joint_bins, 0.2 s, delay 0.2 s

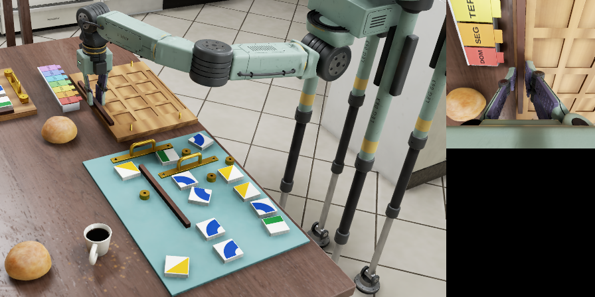R joints -2 97 93 74 82 89 21, 730 -353 38, 0 0 -100, -100 5 0, 17. Torso joints 574. Base. Camera 1369 1023 986, -51 -63 -59, -82 57 11

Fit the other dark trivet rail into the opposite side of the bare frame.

116 132 124 138 125 131 130 37 128 128 128 128
